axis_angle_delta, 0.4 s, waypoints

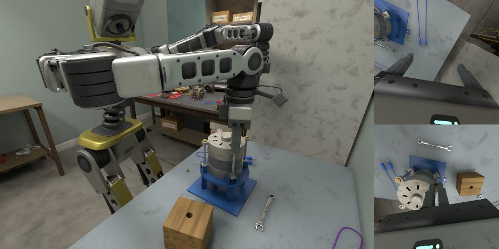R 521 -117 189, 0 0 -100, 23 -97 0, 9. L 518 194 259, 0 0 -100, 0 100 0, 110. Base. Camera 592 -541 426, -41 83 -39, 90 43 -2

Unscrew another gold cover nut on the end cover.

right position: 0.0 -0.1 0.0; rotation: 0.00 0.00 1.00 54.1; gripper: 0.0
left position: 0.0 0.0 0.0
base: 0.0 0.0 0.0
